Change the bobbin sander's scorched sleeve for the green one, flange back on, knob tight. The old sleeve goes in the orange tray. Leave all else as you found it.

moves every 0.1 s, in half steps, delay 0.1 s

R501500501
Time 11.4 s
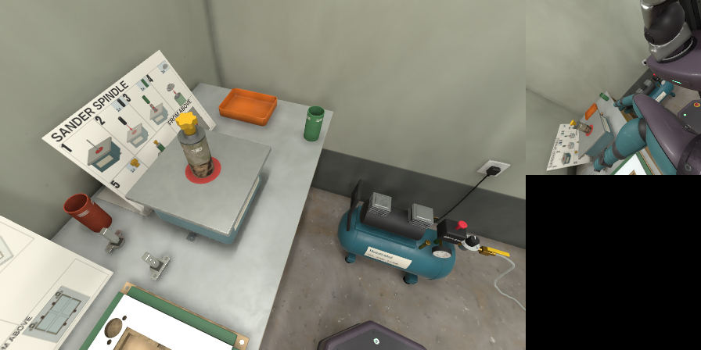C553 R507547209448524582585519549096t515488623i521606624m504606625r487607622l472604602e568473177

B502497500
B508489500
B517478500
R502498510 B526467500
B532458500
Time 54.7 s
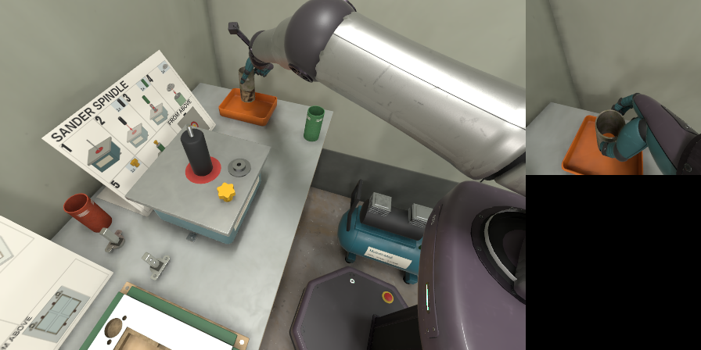C553 R489616450453585523544500590048t516513624i524576626m507576625r490543556l478542551e522537333

hold
hold
hold
R500506497
R500518497
R498538496
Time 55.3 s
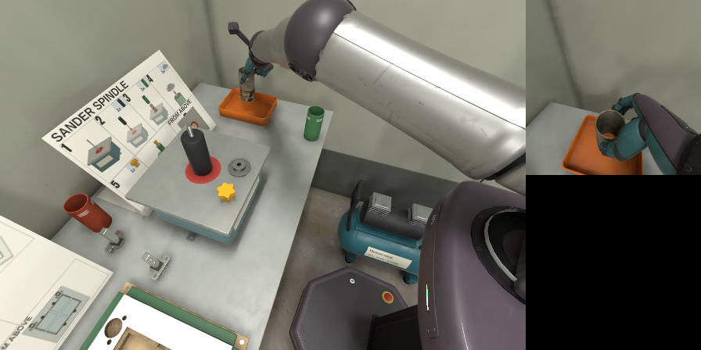C553 R489617449453585523544500590048t516513624i524576626m507576625r490543556l478542551e522538333

R501554496
R501562496
R501558496
R500542497
R501524499
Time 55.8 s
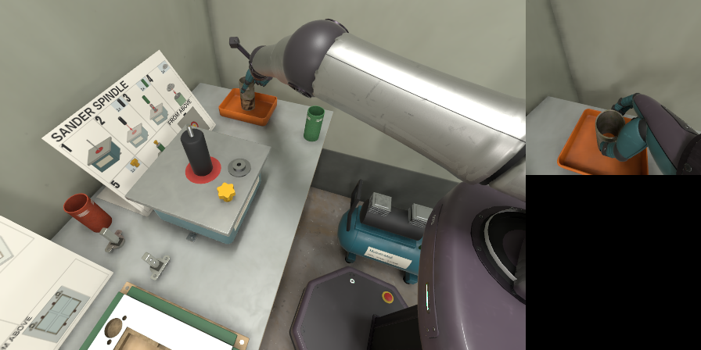C553 R488627449453585523544500590048t516513624i524576626m507576625r490543556l478542551e522545334

R501510499
Rt501514499i499492499m500494499
R503500497500498500500t500505500i500497500m500498500
Rt500499500i500501500m500501500
Rt500497500i500503500m500503500
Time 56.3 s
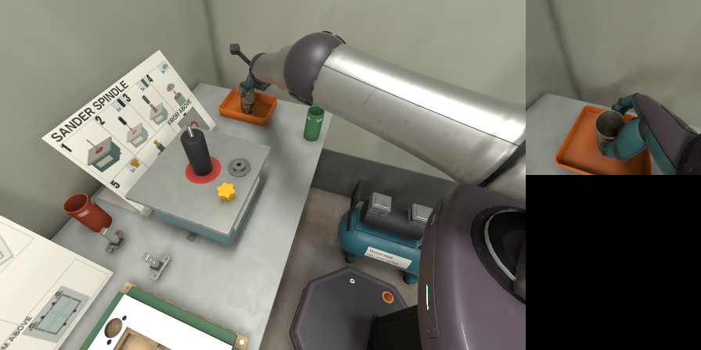C553 R488630449453585523544500590049t516512625i524577626m507577625r490543556l478542551e523548334

Rt500496500i500505500m500505500
R501498499t500487500i500517500m500516500r500498504l500498503
Rt499490499i500514499m500513500r500499504l500499503
Rt499494500i500509499r500498507l501498506
Rl501499503
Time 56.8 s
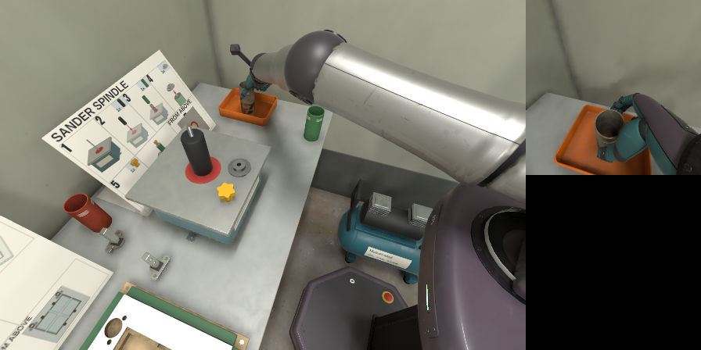C553 R488630449453585523544500590076t515501624i524593626m507592625r490541559l478541553e523548335

R501492499t500501500i500499500r500500504
R503482497r500500502l500500502
R505466494r500500502
R512450490
R530444479500504500500r500500502l500500502
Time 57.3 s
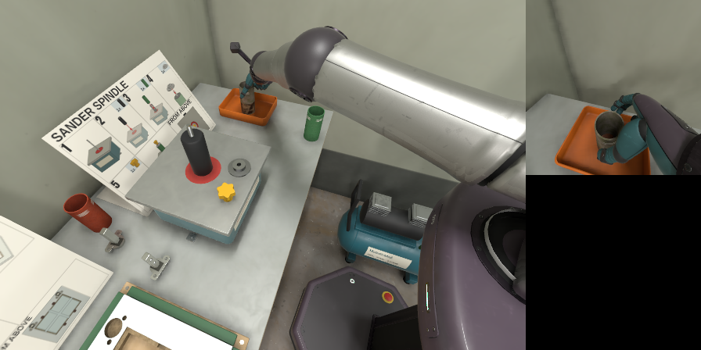C553 R488628449453585523544500590076t515501624i524592625m507592625r490541564l478540557e523546334

R554444465500506500500
R577456448499510499500
R599470433499512499500l501499501
R614484423497514497500
R621490418497514497500
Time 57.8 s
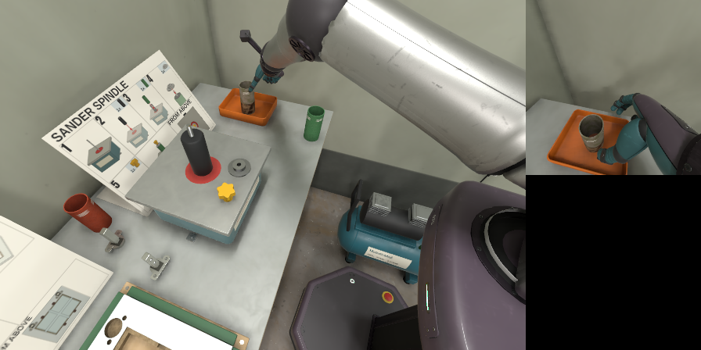C553 R502618441455586525549500587076t515501624i524592625m507592625r490541566l478539560e524522330

R625492417496514496500
R625492417497514497500
R625492417498514496500
R624492418498516496500
R618494421497514497500
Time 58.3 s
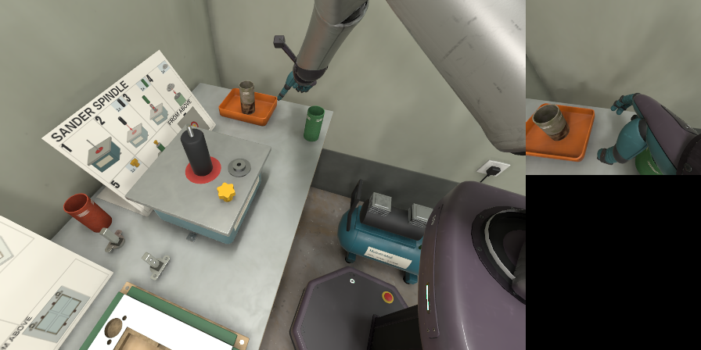C553 R528617424459587529558500582076t515501624i524592625m507592625r490541566l479539560e534504329

R607494427497514497500
R588494442497510497500
R562496459499508499500
R537496474
R522498485
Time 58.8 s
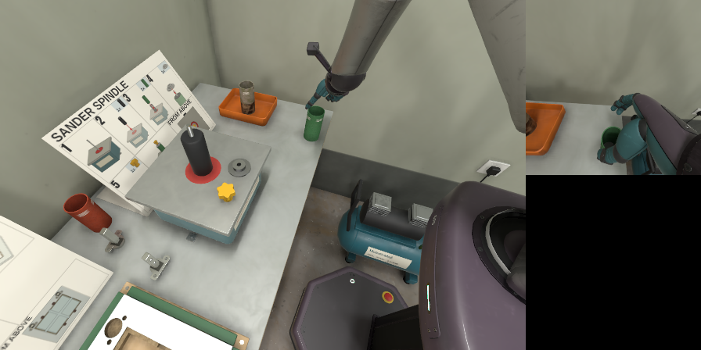C553 R547616412463588530564500577076t515501624i524592625m507592625r490541566l479539560e542496329

hold
hold
hold
hold
R500506497
R500516497
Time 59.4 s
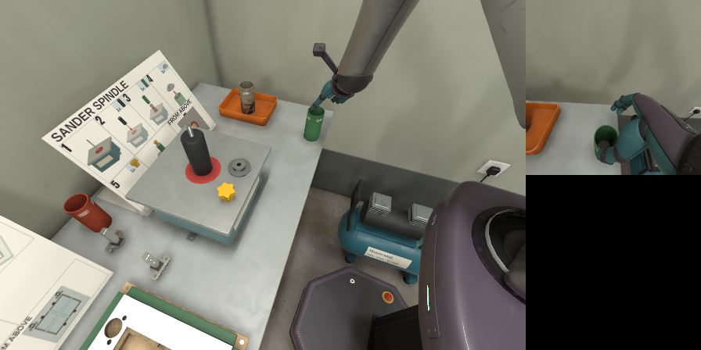C553 R548616411464588531564500576076t515501624i524592625m507592625r490541566l479539560e543495330

R497534497
R497550497
R497562497
R497562497t500504500i500496500m500496500
R500552497t500506500i500497500m500497500r500500499l500500499
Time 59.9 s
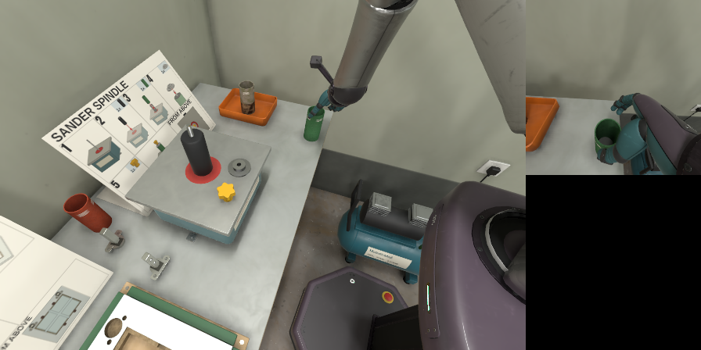C553 R548624411464588530565500576076t515501624i524592625m507592625r490541566l479539560e542501333

R500538497500498500500i500495500m500496500
Rt500505500i500494500m500495500
R501508499500500500500t500505500m500495500
Rt500505500i500494500m500495500l500500501
Rt500505500i500495500m500495500
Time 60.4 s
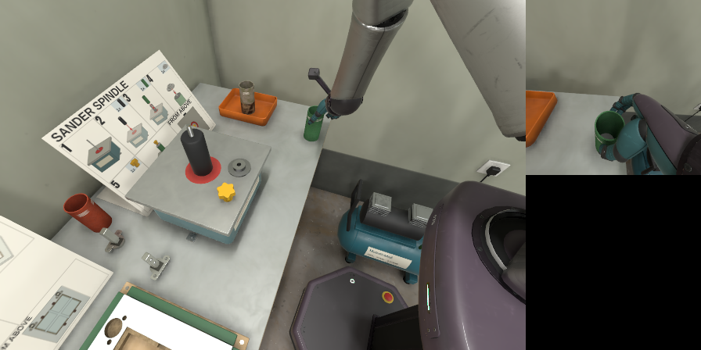C553 R548631411463588530564500577059t515510624i524583625m507585625r490540566l479539559e542507337

Rt500504500i500495500m500495500
Rt500504500i500495500m500495500
Rt500499500i500499500m500495500
Rm500495500
Ri500501500m500499500
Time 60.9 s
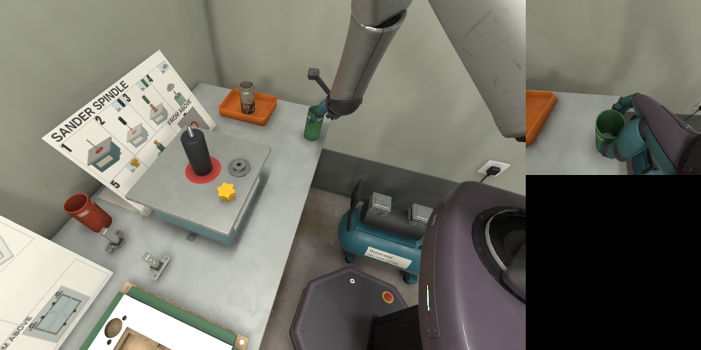C553 R547631411464588530564500577052t515511624i524579625m507578625r490541566l478539560e542507337

Rt500508500i500497500m500499500l501500499
R503492497t501516499i499493500m500496499r500500497l501500497
R501484496t501520497i499491499m499493498
R494468492500498500500m499492498r500500497l501500497
R481448482500494500500t501518497i499489498m500490497r500500497l501500497
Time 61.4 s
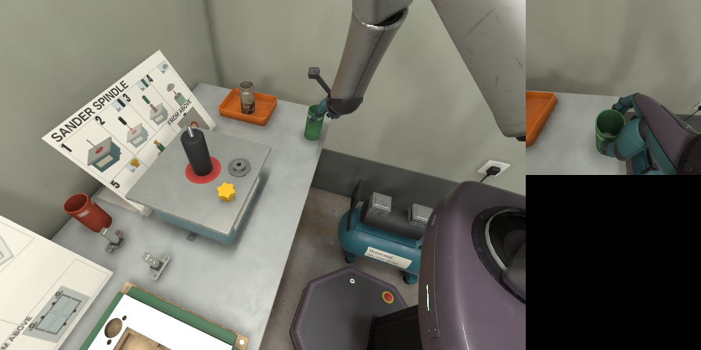C553 R548630411464588530564500577048t515515624i524579626m506578625r490540563l479539557e542506337

R465428470500490500500m500490498
R446414456500486500500r500500497l500500498
R430408444500482500500i499490499r500501497l500500498
R419406434500478500500
R416404432500478500500r500501497l500501498
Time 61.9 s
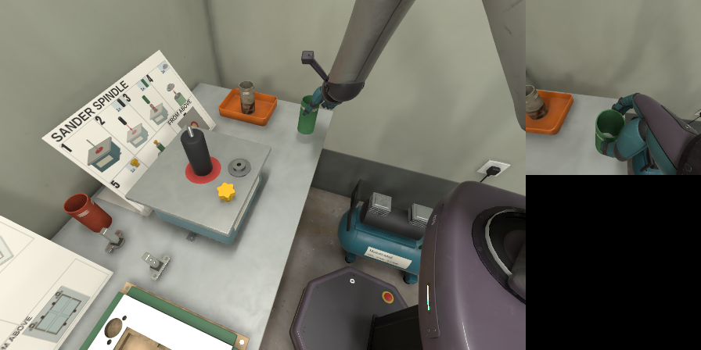C553 R538614403461588527558500582048t515514624i524578625m506577625r490541559l479539554e540494326

R415406430500476500500
R412406430500476500500
R412406430500476500500r499501499l500501499
R412406430500478500500
R413406429500478500500
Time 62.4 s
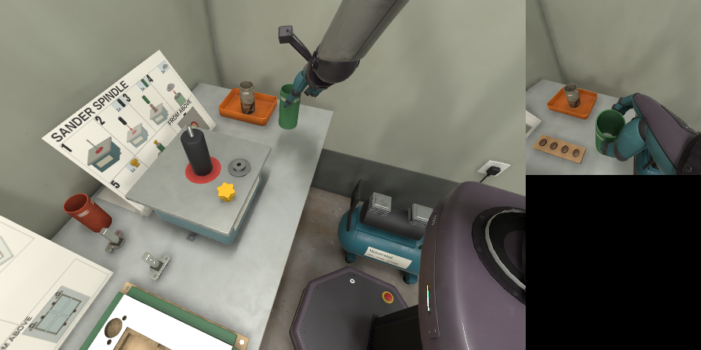C553 R518593387457588520542500591048t515514624i524578625m506577625r490542556l478541551e539478300

R413406429499476501500
R413406429499476501500r500501499l500501499
R413406432499476501500
R413406432501476501500
R411404432501476501500
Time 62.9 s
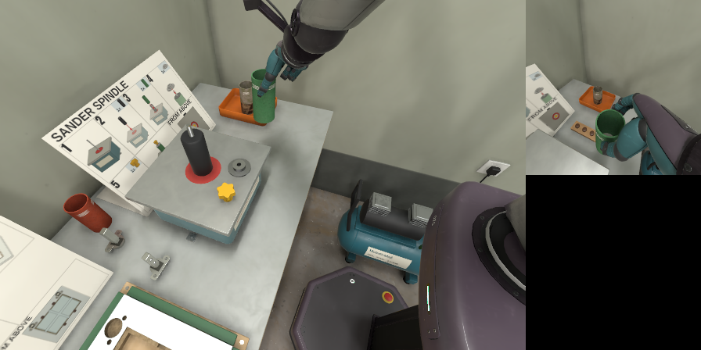C553 R502576374455588513528500596048t515514624i524578625m506577625r490543556l478542551e538473279

R412406430500476500500e514494405
R410410429500478500500e516496417
R410418429500478500500e515498430
R408434426500478500500e510504442
R403454425500476500500e502510453
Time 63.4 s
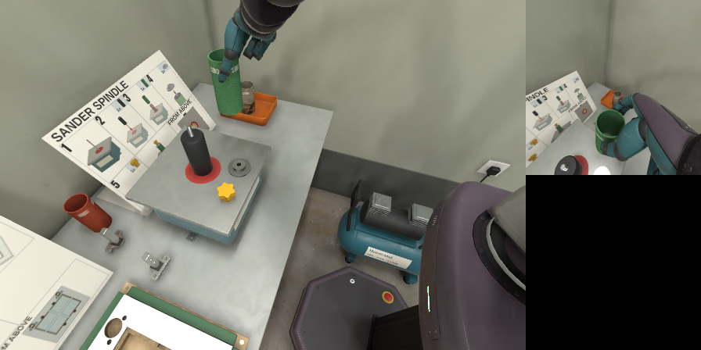C553 R483558359453588506512500599048t515514624i524578625m506577625r490543556l478542550e541472260

R408478426500478500500
R419496437499482501500
R441508452499486501500
R463512469
R484510485
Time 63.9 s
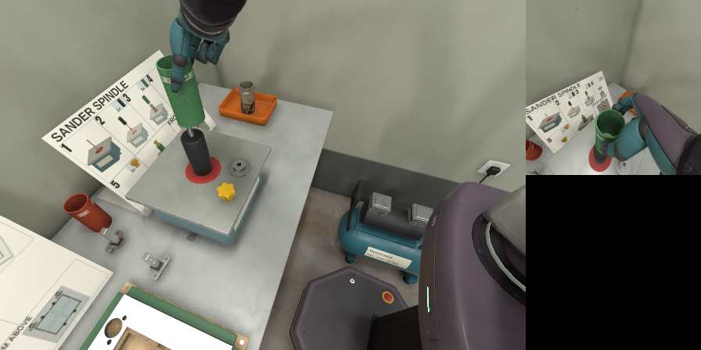C553 R466555345453588499498500600048t515514624i524578625m506577625r490543556l478542550e540475252

R494506495
hold
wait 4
R506500503
R506500505
hold
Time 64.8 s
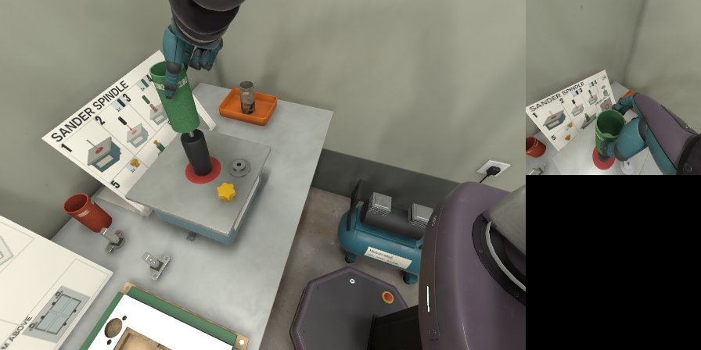C553 R464556344453588499497500600048t515514624i524578625m506577625r490543556l478542550e539475252

hold
hold
R503498500
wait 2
R503502500
R504508498501500501500
R506518497503500500500
